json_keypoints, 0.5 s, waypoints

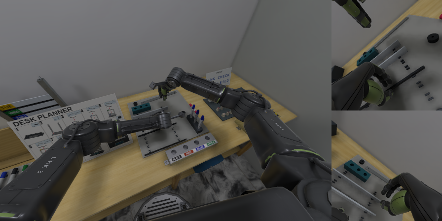R 625 -108 173, 0 1 -100, 97 22 0, 11, tips 14 34 125, 24 60 126, 6 60 125, -10 41 66, -22 40 59. L 514 -65 36, -1 0 -100, -98 -19 1, 12, tips 15 -33 124, 24 -60 125, 6 -60 125, -10 -40 66, -21 -39 60. Base. Head -11 48. Camera 102 -17 651, 65 -13 -75, -20 -98 0
{"right": {"points": [625.0, -109.3, 293.5, 610.0, -111.7, 173.4, 640.6, -104.6, 173.5], "thumb": [14.5, 33.5, 124.8], "index": [23.7, 59.6, 125.5], "middle": [6.1, 60.2, 125.1], "ring": [-9.7, 40.5, 66.1], "little": [-21.6, 39.6, 59.0]}, "left": {"points": [515.0, -64.8, 156.4, 498.2, -68.3, 36.6, 529.2, -62.2, 36.3], "thumb": [14.7, -33.5, 124.0], "index": [23.7, -59.9, 125.2], "middle": [6.1, -60.3, 125.3], "ring": [-9.7, -40.4, 66.1], "little": [-21.0, -38.8, 59.9]}, "base": [0.0, 0.0, 0.000], "head": [-0.199, 0.838]}

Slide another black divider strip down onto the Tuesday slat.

{"right": {"points": [625.0, -109.4, 293.5, 609.9, -111.7, 173.5, 640.6, -104.7, 173.6], "thumb": [14.6, 33.5, 124.8], "index": [23.7, 59.5, 125.6], "middle": [6.1, 60.1, 125.1], "ring": [-9.8, 40.5, 65.4], "little": [-21.8, 39.7, 59.0]}, "left": {"points": [514.3, -64.4, 145.8, 500.7, -67.5, 25.9, 525.8, -62.5, 25.7], "thumb": [14.8, -37.5, 124.0], "index": [23.7, -54.9, 125.2], "middle": [6.1, -55.3, 125.3], "ring": [-9.7, -41.1, 65.8], "little": [-20.9, -39.2, 59.6]}, "head": [-0.198, 0.838]}
